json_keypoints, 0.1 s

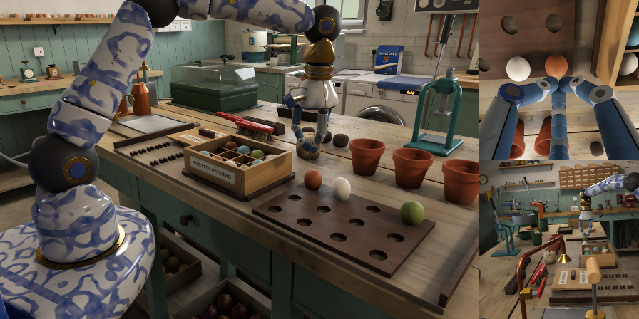R 422 -346 133, 2 3 -100, 77 64 4, 2, tips 0 -10 147, 7 4 147, -7 4 147. Base. Camera -300 -538 386, 83 43 -36, 46 -89 -2
{"arm": {"points": [419.5, -349.8, 252.5, 414.1, -352.8, 132.2, 430.8, -338.9, 133.1], "thumb": [0.0, -9.9, 146.5], "index": [7.2, 4.1, 147.3], "middle": [-7.4, 4.0, 147.2]}, "base": [0.0, 0.0, 0.000]}

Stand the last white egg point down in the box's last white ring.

{"arm": {"points": [427.0, -357.5, 248.4, 406.9, -372.1, 128.9, 440.7, -343.5, 127.9], "thumb": [0.0, -21.9, 146.5], "index": [19.2, 11.1, 146.3], "middle": [-19.4, 11.0, 146.2]}, "base": [-0.1, -0.2, 0.000]}
